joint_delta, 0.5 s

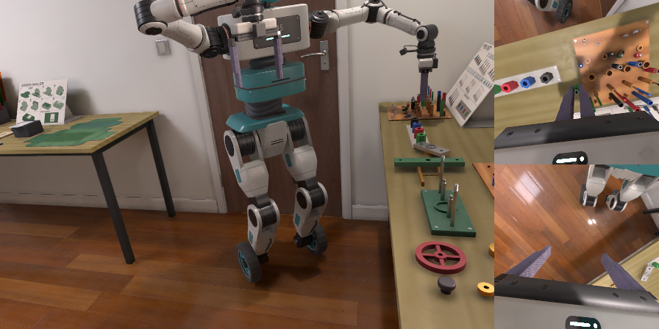R joints 120 50 -98 113 -66 97 -117, 388 -209 1076, 0 0 -100, 0 100 0, 128. L joints 57 97 -76 98 91 -71 44, 320 568 843, 0 0 -100, -68 73 0, 12. Torso joints 360. Base. Camera 1389 -687 1264, -86 34 -39, 42 90 -13

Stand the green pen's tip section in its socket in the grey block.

L538358574524440378676488 B500500500
